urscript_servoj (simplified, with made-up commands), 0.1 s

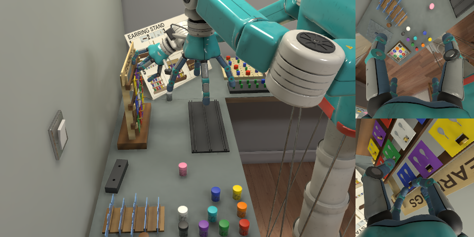R joints 34 48 -29 96 19 -66 52, 620 -379 258, 77 -17 -62, 60 -14 79, 72, tips 0 -58 123, 1 0 119, 0 28 123, -30 0 123. L joints 91 42 -62 92 -81 102 -19, 457 120 428, 0 0 -100, 1 -100 0, 126, tips 0 73 123, 73 0 123, 0 -73 123, -73 0 123. Torso joints 591. Base. Camera 559 861 812, -5 -84 -54, -100 8 -3
right: servoj([0.5886, 0.8308, -0.5109, 1.6793, 0.3311, -1.1567, 0.9143])
right: rq_move(109)
right: set_thumb([0.000, -0.058, 0.123])
right: set_index([0.001, 0.000, 0.119])
right: set_middle([0.000, 0.028, 0.123])
right: set_ring([-0.030, 0.000, 0.123])
left: servoj([1.5895, 0.7364, -1.0865, 1.6107, -1.4184, 1.7804, -0.3287])
left: rq_move(0)
left: set_thumb([0.000, 0.073, 0.123])
left: set_index([0.073, 0.000, 0.123])
left: set_middle([0.000, -0.073, 0.123])
left: set_ring([-0.073, 0.000, 0.123])
set_torso([0.591])
set_base([0.000, 0.000, 0.0000])

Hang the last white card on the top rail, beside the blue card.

right: servoj([0.5682, 0.8396, -0.5029, 1.7239, 0.3216, -1.1854, 0.9323])
right: set_thumb([0.000, -0.057, 0.123])
left: servoj([1.5898, 0.7367, -1.0862, 1.6126, -1.4181, 1.7804, -0.3271])
